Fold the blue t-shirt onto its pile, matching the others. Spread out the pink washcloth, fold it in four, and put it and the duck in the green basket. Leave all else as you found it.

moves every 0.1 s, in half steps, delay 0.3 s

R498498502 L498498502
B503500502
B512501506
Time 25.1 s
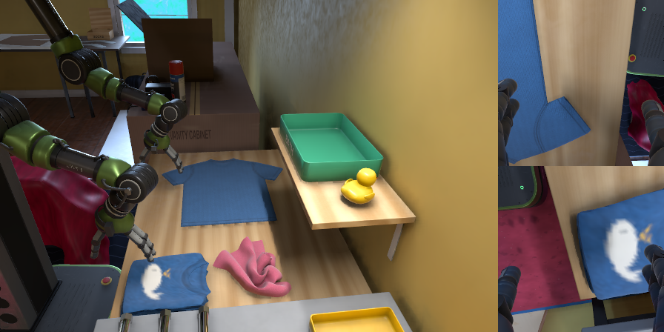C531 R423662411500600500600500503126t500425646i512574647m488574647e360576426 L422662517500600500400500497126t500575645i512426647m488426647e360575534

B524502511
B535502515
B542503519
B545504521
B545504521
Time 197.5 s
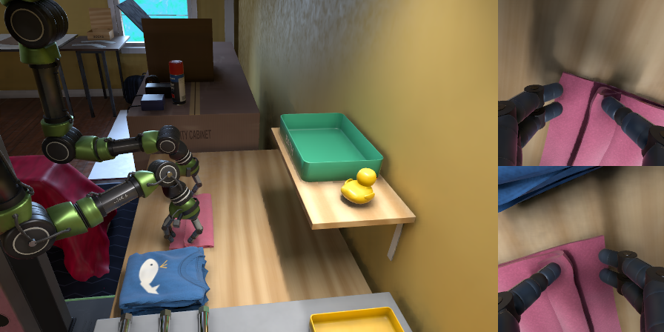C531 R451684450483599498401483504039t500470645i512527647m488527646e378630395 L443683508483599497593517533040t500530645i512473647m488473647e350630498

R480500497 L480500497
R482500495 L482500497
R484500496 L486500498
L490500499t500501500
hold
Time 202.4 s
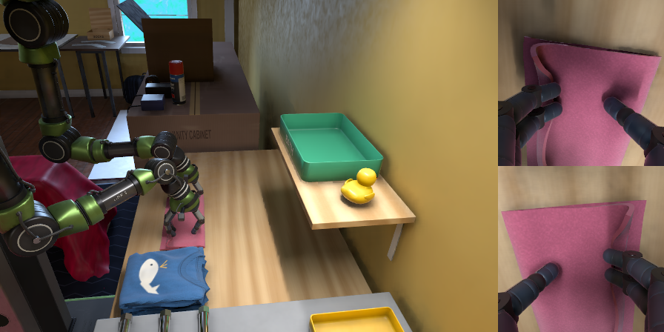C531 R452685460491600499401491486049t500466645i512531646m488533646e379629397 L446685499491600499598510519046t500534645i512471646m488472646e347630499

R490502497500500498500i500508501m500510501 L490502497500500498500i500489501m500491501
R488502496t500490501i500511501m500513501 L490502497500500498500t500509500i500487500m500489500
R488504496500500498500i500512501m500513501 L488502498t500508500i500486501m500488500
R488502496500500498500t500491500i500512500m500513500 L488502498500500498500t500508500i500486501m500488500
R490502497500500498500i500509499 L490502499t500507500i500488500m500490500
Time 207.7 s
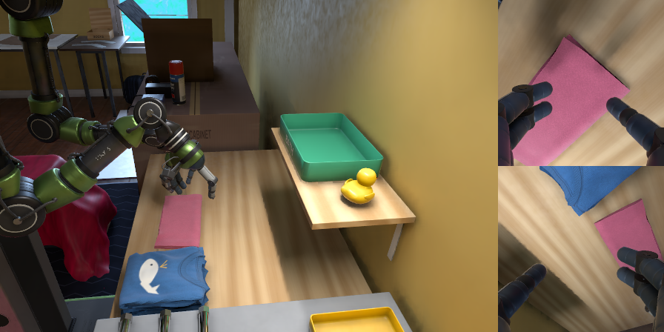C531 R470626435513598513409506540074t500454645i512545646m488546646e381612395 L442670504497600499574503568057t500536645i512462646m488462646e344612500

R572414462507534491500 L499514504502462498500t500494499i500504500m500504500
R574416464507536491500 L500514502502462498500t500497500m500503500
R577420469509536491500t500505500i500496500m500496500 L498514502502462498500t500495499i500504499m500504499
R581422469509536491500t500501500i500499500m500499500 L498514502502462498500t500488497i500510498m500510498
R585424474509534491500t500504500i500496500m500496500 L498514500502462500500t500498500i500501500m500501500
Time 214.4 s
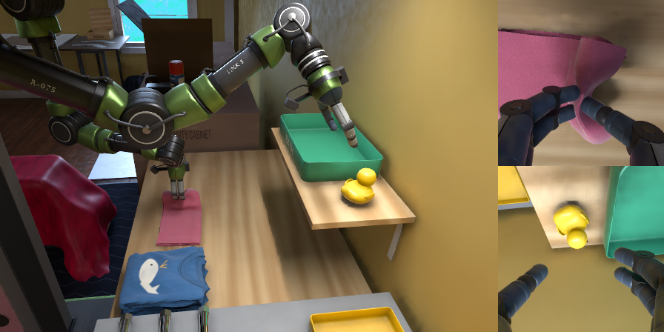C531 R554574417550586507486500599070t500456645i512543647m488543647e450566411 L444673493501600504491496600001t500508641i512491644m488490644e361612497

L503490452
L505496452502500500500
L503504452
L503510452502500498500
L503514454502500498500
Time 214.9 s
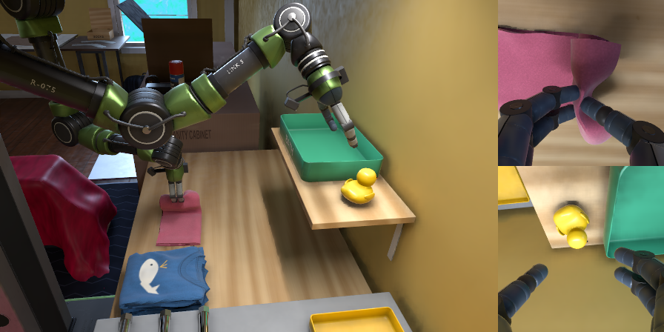C531 R554574417550586507486500599070t500456645i512543647m488543647e450566411 L445669483502600505491495599001t500508641i512491644m488490644e365612495

L502520458502500498500
L503526462504500499500
L503530466
L502532470504500499500t500478487
L501530476504500499500
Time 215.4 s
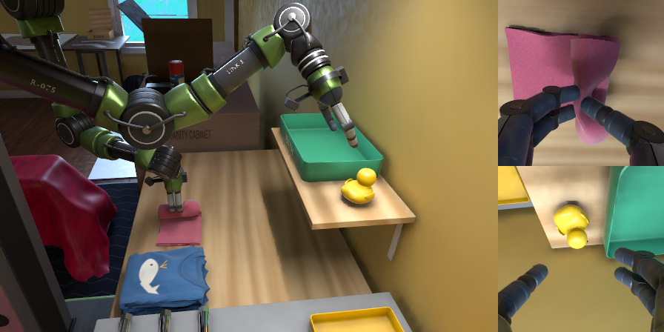C531 R554574417550586507486500599070t500456645i512543647m488543647e450566411 L446671472503600507491493599001t500508642i512491644m488490644e370611491

L499528480
L498524486504500501500
L499520490
L499514494
L499508496
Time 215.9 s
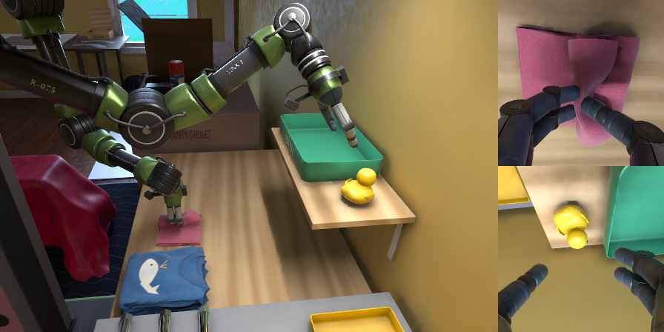C531 R554574417550586507486500599070t500456645i512543647m488543647e450566411 L447678466504599511490489599001t500508642i512491644m488490644e374610487

hold
hold
hold
L499496496494500499500t500480489i500516493m500517492
L499494490488500500500t500481490i500515493m500517493
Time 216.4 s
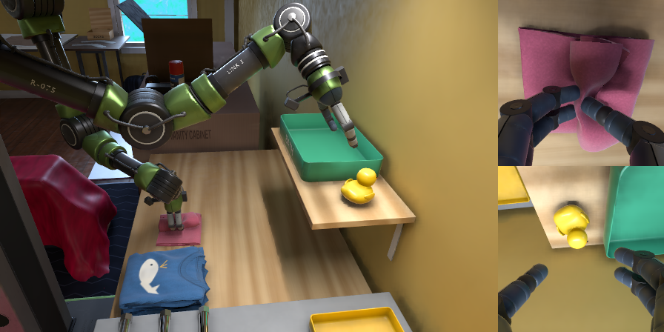C531 R553574417550586507486500599070t500456645i512543647m488543647e450566411 L447681464503599512490488599001t500508642i512491644m488490644e376610486

L500494486484500500500t500486494i500510496m500512496
L500494484480502499500t500500501i500499500m500501500
L500496486478502499500t500509503i500492502m500494501
L500498486476500501500t500511503i500491502m500492501
L500498486478500501500t500514503i500488502m500489501
L500496484478500501500t500511502i500493501m500494501
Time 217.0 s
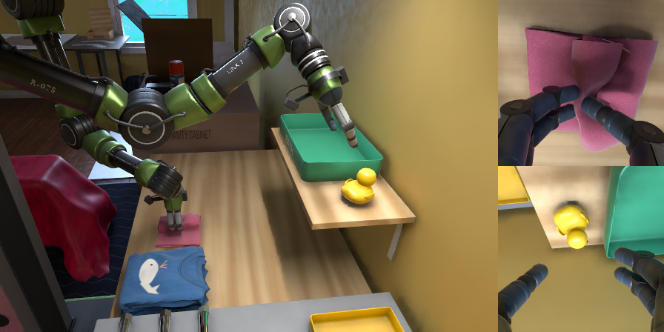C531 R554574417550586507486500599070t500456645i512543647m488543647e450566411 L447681462503600504491497599003t500509642i512490645m488489645e375610487

L501496482480500499500t500512501i500494500m500494500
L501496480482500499500t500510500
L499496476484500500500t500509500i500497500m500496500
L500498474486500500500t500505500
L500500474490500499500t500501500
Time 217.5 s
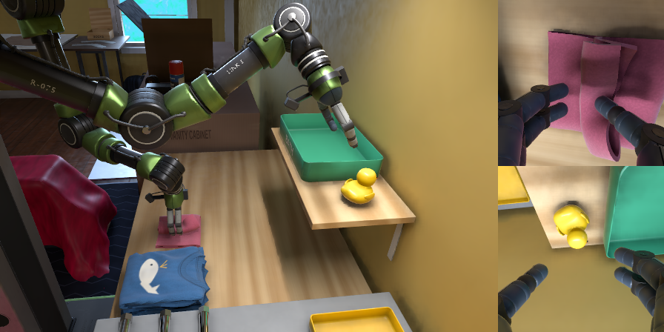C531 R554574417550586507486500599070t500456645i512543647m488543647e450566411 L448680458503599486491514599030t500525646i512478647m488479646e372611490

L501500476492500499500t500498500
L501498478t500496500
L501496480t500495500
L500490484t500495499
L500482488t500495499
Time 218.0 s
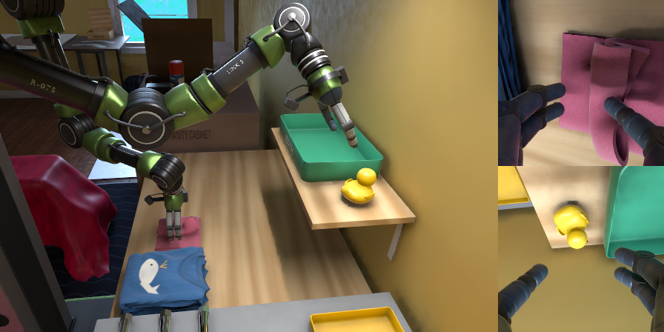C531 R553574417550586507486500599070t500456645i512543647m488543647e450566411 L448680452503597477491523597041t500533646i512476647m488475646e373611489

L499470496
L497462504
L495456520
L495456532
L494464542
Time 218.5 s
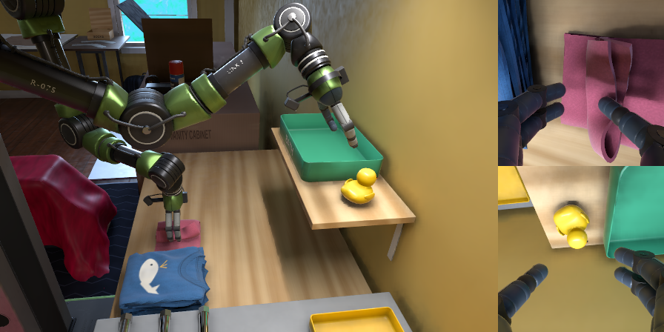C531 R554574417550586507486500599070t500456645i512543647m488543647e450566411 L448677449503597476491524597035t500527645i512476647m488475646e374610488

L494474542
L496484530
hold
L497498504
hold
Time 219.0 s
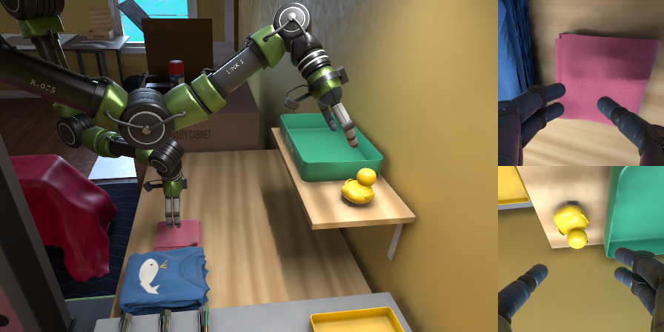C531 R553574417550586507486500599070t500456645i512543647m488543647e450566411 L448669455503597476491524597034t500526645i512476647m488475646e370611491

hold
L497500504
L497500508i500501500
L495500518t500497499i500503499m500503499
L495502523498500500500t500499500i500501500m500501500
L491506533496502499500t500497500i500503500m500503500
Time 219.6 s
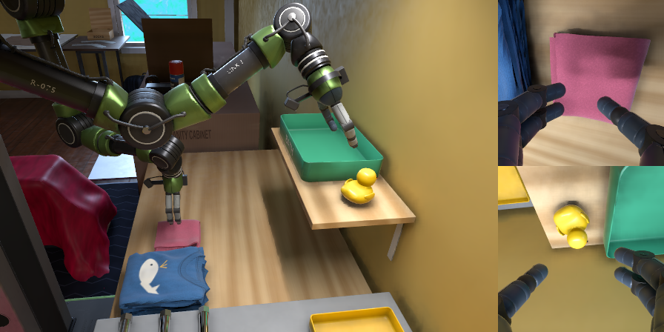C531 R554574417550586507486500599070t500456645i512543647m488543647e450566411 L448668457503597476491524597034t500526645i512476647m488475646e370611492

L490510539t500500501i500500501m500501501
L490516543496500497500t500497500i500503500m500503500
L490522541t500501500i500501500m500499500
L491528537498500500500t500500501i500499500m500501500
L491534531498502500500i500499500
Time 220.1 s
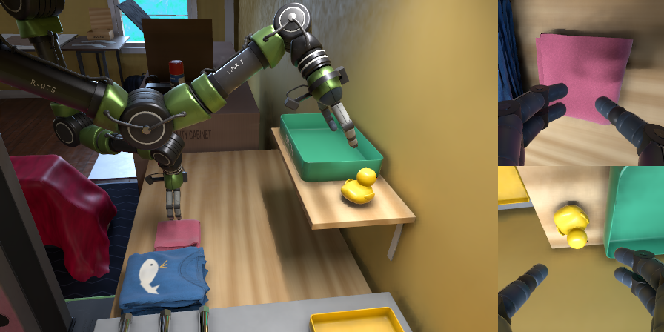C531 R554574417550586507486500599070t500456645i512543647m488543647e450566411 L446669464503597474492526596030t500524645i512478647m488477647e367612494

L495538523t500499500
L493542517496500497500t500499500
L496538512
L497532506
L498522502500500500500
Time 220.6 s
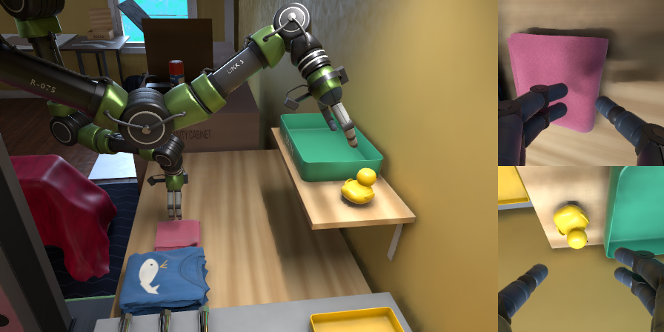C531 R553574417550586507486500599070t500456645i512543647m488543647e450566411 L445676471503596472492528596029t500523646i512478647m488478647e362612497

L498516500
L498514500
L498516500
L498516498
L498512498
